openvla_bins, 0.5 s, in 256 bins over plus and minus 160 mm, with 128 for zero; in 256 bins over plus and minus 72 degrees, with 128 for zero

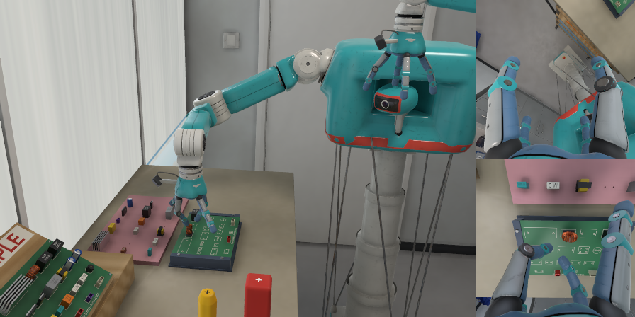R -122 160 1183, -1 94 35, 77 -21 60, 17, tips 0 -15 123, 95 0 109, 0 15 123, -96 0 109. L 369 -162 1032, -2 93 36, -98 -8 17, 126, tips 0 73 123, 73 0 123, 0 -73 123, -73 0 123. Base. Camera 1512, 2 -93 -35

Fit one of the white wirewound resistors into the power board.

56 146 138 127 196 154 34 128 128 128 128 128 128 128 128 128 128 128 128 128 128 128 128 128 128 255 128 128 128 128 128 128 128 128 128 128 128 128 128 128 128
